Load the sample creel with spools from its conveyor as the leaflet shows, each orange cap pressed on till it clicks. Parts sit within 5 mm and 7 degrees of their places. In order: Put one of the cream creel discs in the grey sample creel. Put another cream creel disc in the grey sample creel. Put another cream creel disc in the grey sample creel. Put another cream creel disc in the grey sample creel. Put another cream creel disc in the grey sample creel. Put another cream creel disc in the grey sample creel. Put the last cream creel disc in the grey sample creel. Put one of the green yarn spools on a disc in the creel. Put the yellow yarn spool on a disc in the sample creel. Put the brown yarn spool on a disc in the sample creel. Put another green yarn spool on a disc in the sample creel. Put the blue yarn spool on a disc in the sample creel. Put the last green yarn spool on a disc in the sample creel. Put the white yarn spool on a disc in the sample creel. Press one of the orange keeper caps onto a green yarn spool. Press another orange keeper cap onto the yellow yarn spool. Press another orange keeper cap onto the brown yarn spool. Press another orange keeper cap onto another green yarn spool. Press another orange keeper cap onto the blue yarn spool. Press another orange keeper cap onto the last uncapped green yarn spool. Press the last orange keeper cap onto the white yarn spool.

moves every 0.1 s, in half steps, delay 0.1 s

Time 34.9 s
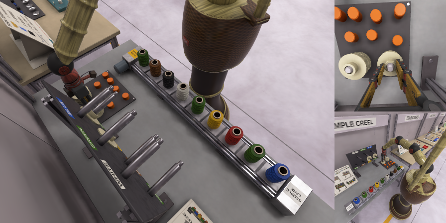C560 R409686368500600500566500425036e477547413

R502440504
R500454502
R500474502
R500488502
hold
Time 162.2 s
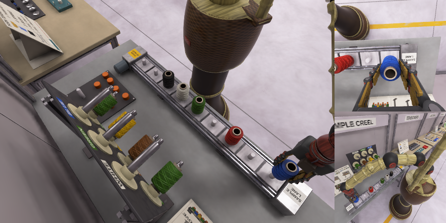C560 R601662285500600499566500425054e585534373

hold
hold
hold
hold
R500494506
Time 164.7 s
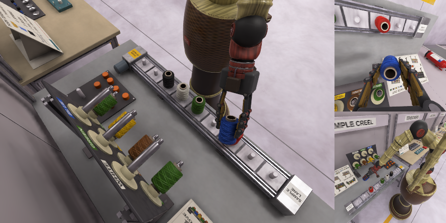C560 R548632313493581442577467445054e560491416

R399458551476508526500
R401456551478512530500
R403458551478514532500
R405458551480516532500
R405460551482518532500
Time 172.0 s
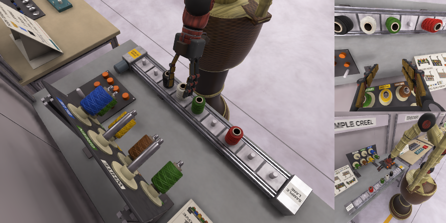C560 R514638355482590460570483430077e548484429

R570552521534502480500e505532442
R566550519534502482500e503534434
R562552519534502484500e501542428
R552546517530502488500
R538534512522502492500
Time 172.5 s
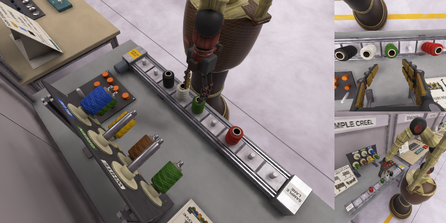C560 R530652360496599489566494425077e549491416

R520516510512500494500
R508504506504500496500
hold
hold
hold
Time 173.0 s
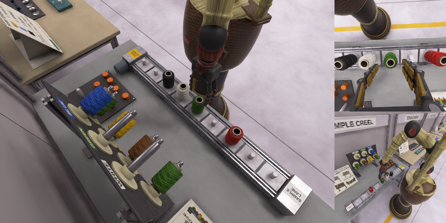C560 R535657361500600500566500425077e549495409

R502496502
R502500502
R502516502
R502534502
R502546502
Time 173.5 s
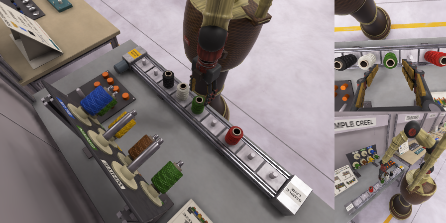C560 R535658361500600500566500425077e549496408

R500546500
R500546502
R500544504
R502542504
R502536504
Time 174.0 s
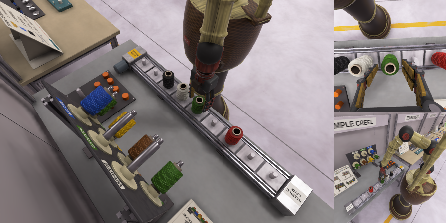C560 R535671360500600500566500425077e546505401

R502520502
hold
hold
R502496504500500500464
hold
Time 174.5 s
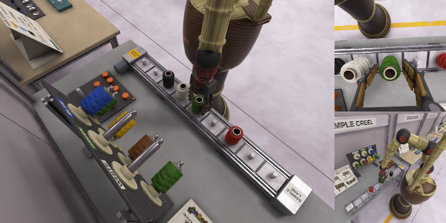C560 R535676361500600500566500425077e546509398

hold
hold
hold
hold
hold
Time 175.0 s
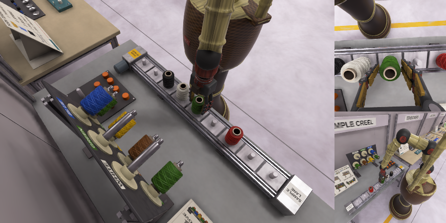C560 R535676361500600500566500425066e546509398

hold
hold
hold
R500492502
R500468502
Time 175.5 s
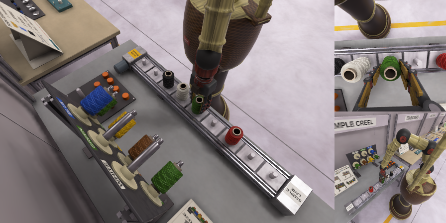C560 R535676361500600500566500425054e546509398

R500442502
R500428502
R502434504
R502458504
hold
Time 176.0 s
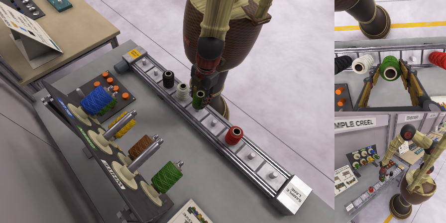C560 R535664361500600499566500425054e548500405

hold
hold
hold
R496476498488498504500
R488456492478494508500
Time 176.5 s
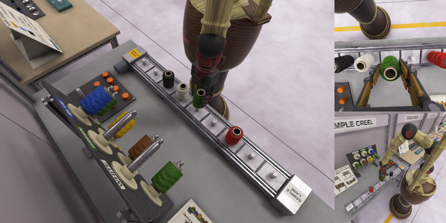C560 R535663360500600500566500425054e548499406

R478438484470492512500
R472436480466492512500
R466434470464492514500
R462436468464492516500
R462438466464492520500e502478536
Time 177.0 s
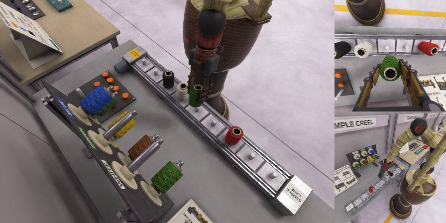C560 R529650356492596474571487430054e550490420

R460440468466492520500e500482530
R458440468468496524500e502488522
R460442470470500528500e506494516
R460442470472502532500
R462446472476504532500
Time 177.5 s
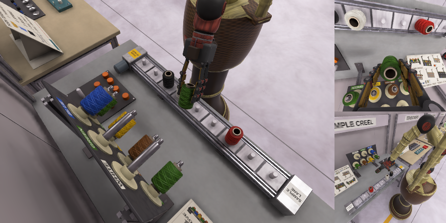C560 R519635346477582447577482439054e551485428

R462446472478508534500
R460446472478510534500
R462446472478510534500
R462446472478512534500
R462446472478514534500
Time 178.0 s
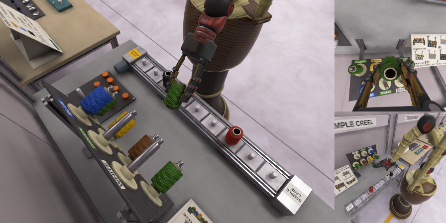C560 R509622338453560435577491437054e554485427

R462444470478514532500
R462444470478516532500
R462446472478516532500
R470454478482514526500
R478464484486512520500
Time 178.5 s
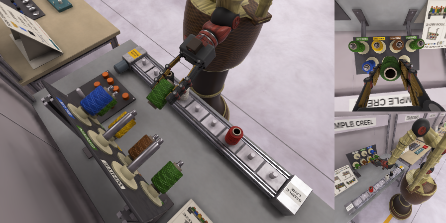C560 R499608330432531434570499428054e555491418

R488476494
R498488500496502504500
R502494504498500502500
hold
hold
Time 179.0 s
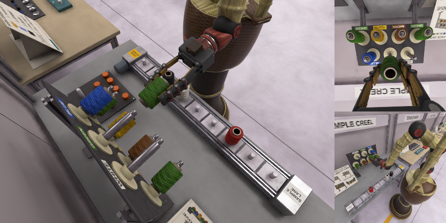C560 R496604327426520436566500425054e556494415

hold
hold
R486500490
R472504480
R466506476
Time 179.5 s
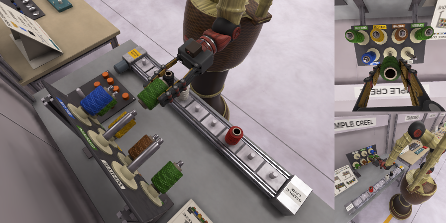C560 R494604326426520436566500425054e555495414

R472504478
R478502482
R478502484
R472504480
R466506474
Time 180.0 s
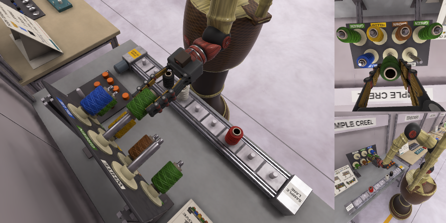C560 R487607319426520436566500424054e551498410

R456508464
R450510457
R448510457
R452508463
R468504476
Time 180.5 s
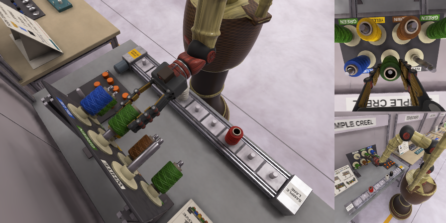C560 R475610309426520436565500424054e544504404

R482500486500500498516
R494498498
hold
hold
hold
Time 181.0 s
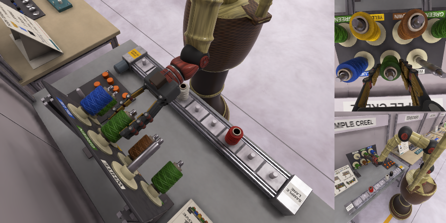C560 R471611306426521436565500424061e541506402

hold
hold
hold
hold
hold
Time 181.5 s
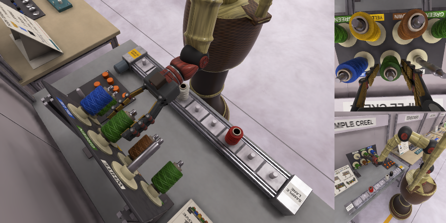C560 R471611306426521436565500424071e541506402

R502494502
hold
hold
hold
R524490524
R548484545
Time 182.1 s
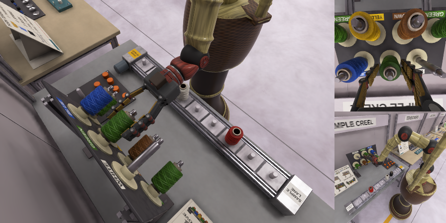C560 R471611305426521436565500424070e541506402

R571476563
R577474571500498500506
R571488571508494492500
R557506565516490482500
R543522558520488476500
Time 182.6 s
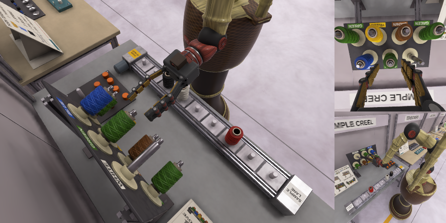C560 R487607320428524435567500426071e550497411

R535534560522486474500
R535540562524486472500
R535540562524488470500
R535540562524490468500
R533542560524490468500
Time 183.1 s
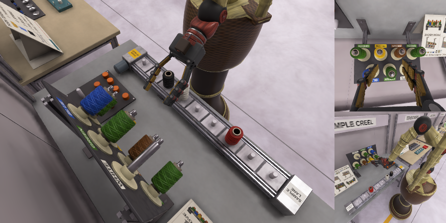C560 R496616334444550435575498434076e551487425

R529542558524492468500
R529546560524494466500
R529546558524494466500
R529546562524496468500
R527546564528502472500
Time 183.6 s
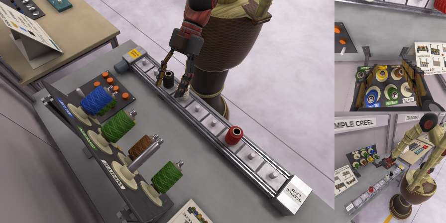C560 R504628348466576444578490438077e549483433

R529548564530504474500
R529550562532506476500
R527552562532508476500e486516480
R527552562532510478500
R527552564534510480500
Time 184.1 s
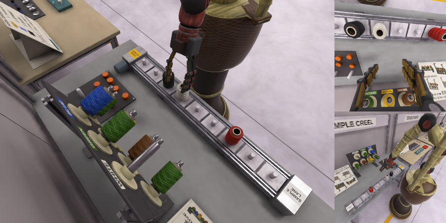C560 R511641363483593467573489433077e546484431

R527550562534508480500
R527550556532508480500
R523546548526508484500
R518534538520506490500
R510516522512502494500
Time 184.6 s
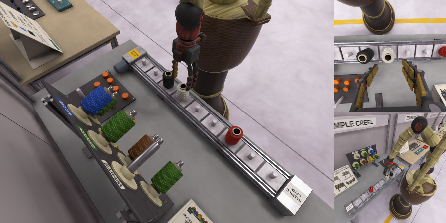C560 R518654377497600494567498425077e541491422

hold
hold
hold
R500498502
hold
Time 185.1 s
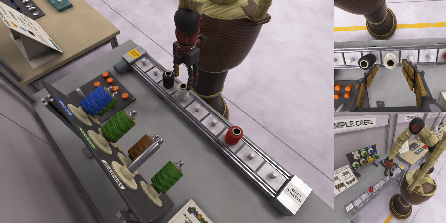C560 R519657380500600500566500425077e539492419

hold
R500498500
hold
R500498502
hold
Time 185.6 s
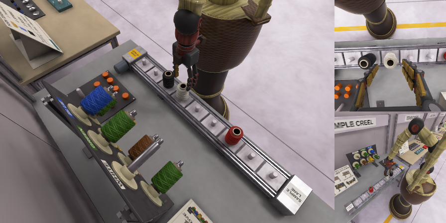C560 R518657380500600500566500425077e539493419

hold
R502516502
R502536502
R502548504
R502546502
R502544502
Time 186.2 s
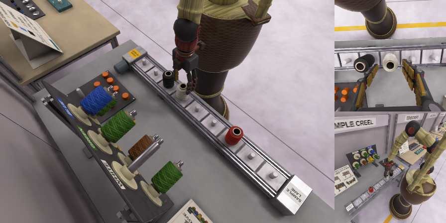C560 R518665380500600500566500425077e537497415

R502544504
R502540506
R500534502
R502520502
hold
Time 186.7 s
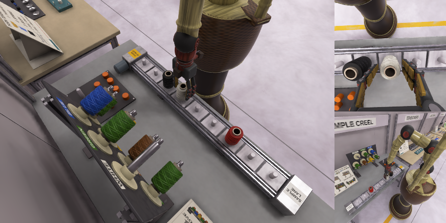C560 R518676380500600500566500425077e533506408

hold
R500494504500500500464
R500496504
hold
hold
